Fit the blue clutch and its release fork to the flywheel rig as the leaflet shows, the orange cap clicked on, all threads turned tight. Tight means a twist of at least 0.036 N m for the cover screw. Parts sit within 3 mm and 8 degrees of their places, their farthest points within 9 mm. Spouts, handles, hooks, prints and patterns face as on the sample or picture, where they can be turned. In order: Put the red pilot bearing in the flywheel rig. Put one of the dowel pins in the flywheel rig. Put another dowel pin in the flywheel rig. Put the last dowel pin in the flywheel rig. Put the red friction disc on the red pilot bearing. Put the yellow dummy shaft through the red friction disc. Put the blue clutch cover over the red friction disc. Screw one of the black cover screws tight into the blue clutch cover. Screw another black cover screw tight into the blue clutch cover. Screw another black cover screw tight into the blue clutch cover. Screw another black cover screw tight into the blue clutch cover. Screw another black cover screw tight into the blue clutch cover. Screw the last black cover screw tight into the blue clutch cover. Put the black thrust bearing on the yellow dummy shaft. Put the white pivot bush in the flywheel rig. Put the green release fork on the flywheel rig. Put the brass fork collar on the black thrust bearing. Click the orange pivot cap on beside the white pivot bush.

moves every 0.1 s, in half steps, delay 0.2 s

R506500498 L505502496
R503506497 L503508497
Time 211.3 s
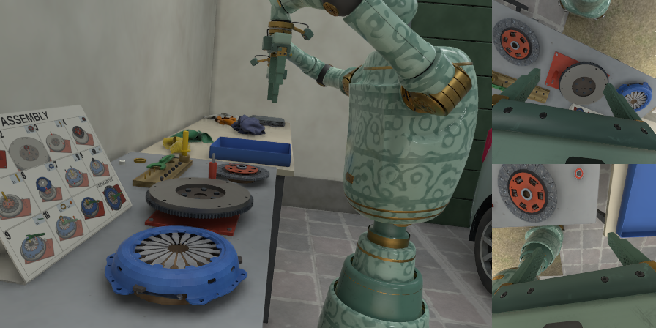C513 R527528636500600500492500600110e586496669 L521508531500600500508500400110e548458460

R501522496e496528501 L501524496e498506530
R500538494e492550500 L499542496e498518530
R501548496e492562500 L499550496e494530529
R501540498e496558501 L501542498e493530527
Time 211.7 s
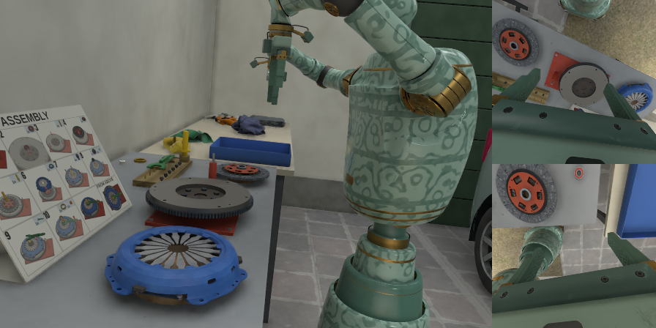C513 R527533636501600500492500600110e585501669 L521512531500600500508500400110e548460460

R507528496498500501500e501542502 L508528498e495520526
R509510495e502520501 L510510497e497510528
Re502504501 Le497504528
hold
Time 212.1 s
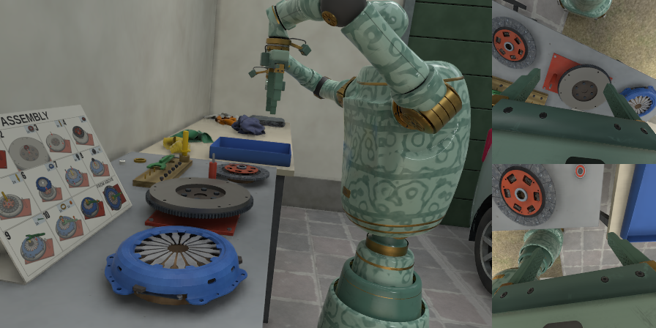C513 R527539636500600499492501600110e585510669 L521518532500600500508500400110e549463460

hold
hold
L506506486500502500500
L508512471500504500500
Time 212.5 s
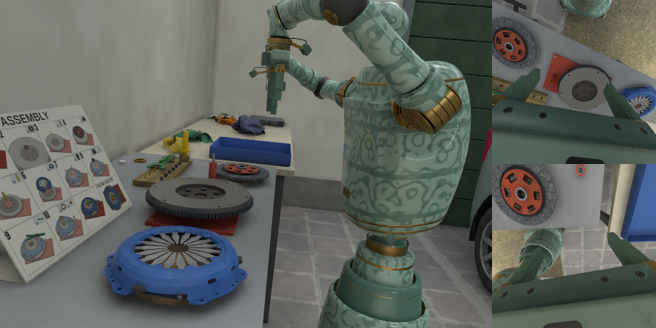C513 R527539636501600499492501600110e585509669 L521518531500600500508500400110e549463460

L510520447500508500500
L513528428500512500500
L518534410500514500500
L520536401500514500500
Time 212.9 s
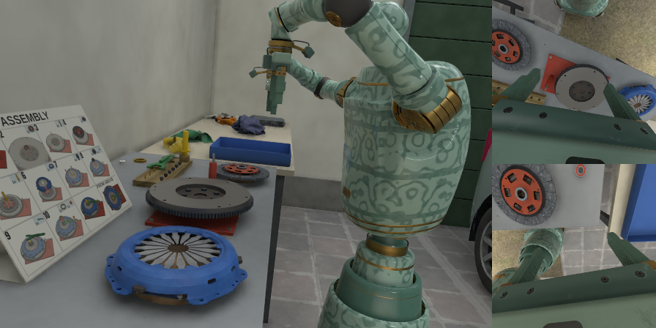C513 R527539636501600499492501600110e585509669 L522522522500600500503500400110e549465450

L519538397500516500500
L519540397500516500500
L518540395500516500500
L520540395498516499500
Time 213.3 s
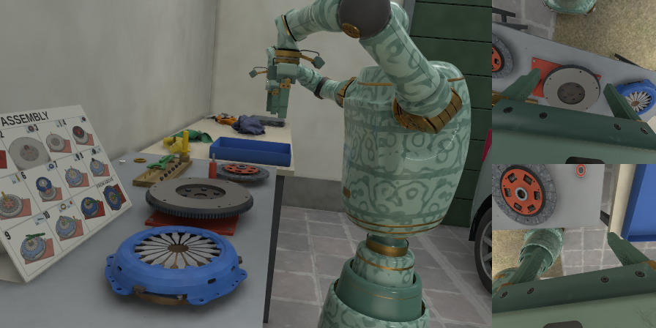C513 R527539636501600499492501600110e585509669 L525529502500600501491501400110e554473430

L521538397498516499500
L520540395498516499500
L518540395500516500500
L518540395500516500500
